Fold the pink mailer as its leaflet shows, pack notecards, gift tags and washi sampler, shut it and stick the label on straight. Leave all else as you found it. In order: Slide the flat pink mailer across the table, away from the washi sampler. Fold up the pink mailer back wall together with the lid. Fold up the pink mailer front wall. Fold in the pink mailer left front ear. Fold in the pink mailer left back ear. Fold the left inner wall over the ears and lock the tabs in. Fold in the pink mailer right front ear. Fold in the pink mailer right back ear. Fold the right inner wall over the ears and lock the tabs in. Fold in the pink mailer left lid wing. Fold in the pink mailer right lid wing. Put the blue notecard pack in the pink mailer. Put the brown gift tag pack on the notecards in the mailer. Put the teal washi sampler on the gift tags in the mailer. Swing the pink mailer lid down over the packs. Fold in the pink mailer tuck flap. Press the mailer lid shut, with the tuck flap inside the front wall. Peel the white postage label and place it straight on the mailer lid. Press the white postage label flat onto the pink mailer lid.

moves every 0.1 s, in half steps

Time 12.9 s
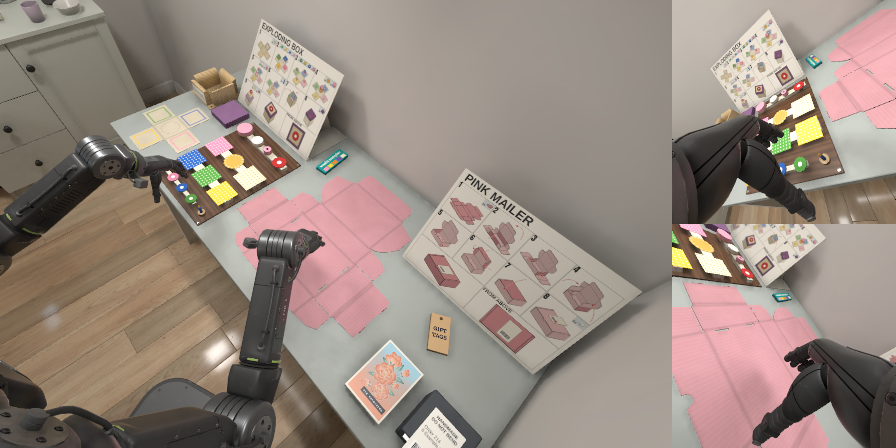C555 R487681347497600495542505590080t513490603i518589604m503590605r489590602l476588586e469652255 L398677393502600497454498411080t513510603i518411604m503410605r489410602l476412586e335650322

L454538493497492510500e493512478
hold
hold
hold
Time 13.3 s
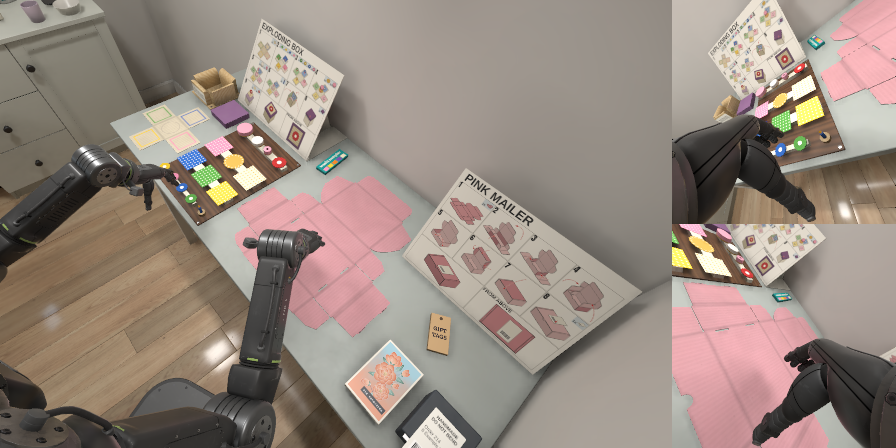C555 R487681347497600495542505590080t513490603i518589604m503590605r489590602l476588586e469652255 L392682392498600495457495410080t513510603i518411604m503410605r489410602l476412586e333651318

hold
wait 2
L498496496
hold
L498496496
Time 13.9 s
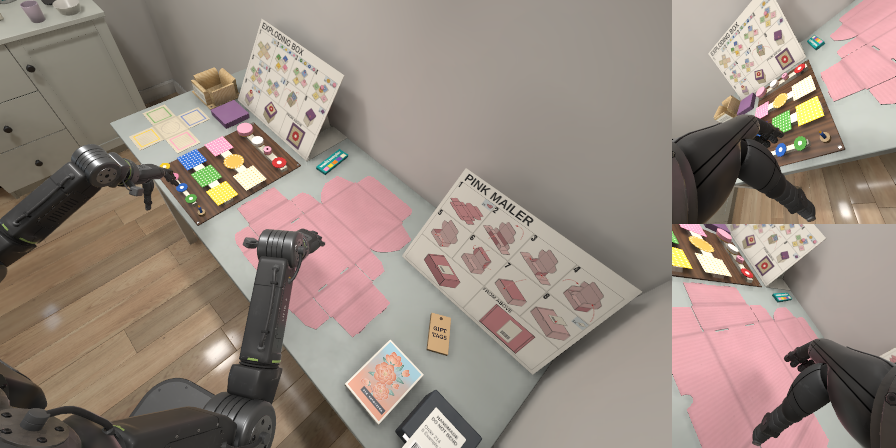C555 R487681347497600495542505590080t513490603i518589604m503590605r489590602l476588586e469652255 L392682392498600495457495410080t513510603i518411604m503410605r489410602l476412586e333651318

hold
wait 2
B502500497
B508502487
B517505472
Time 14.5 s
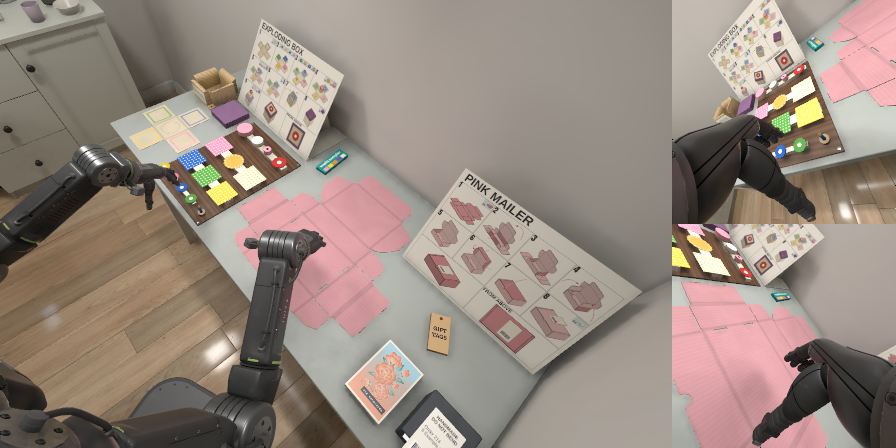C555 R488681347497600496544505590080t513490603i518589604m503590605r489590602l476588586e469652255 L394682392498600496456495410080t513510603i518411604m503410605r489410602l476412586e335651320

B527508456
B535510442
B541511433
B544512429
